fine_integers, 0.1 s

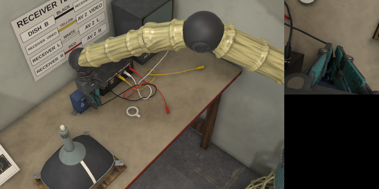R 918 -137 60, -9 4 -99, 46 89 -1, 10. Base. Camera 465 620 1119, 20 -61 -77, -96 -27 -3
91813,-13706,5980,-7165,-29548,-287,1034,0,0,0

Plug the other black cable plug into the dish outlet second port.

92273,-13900,5957,-7165,-29694,-316,0,13,0,-4
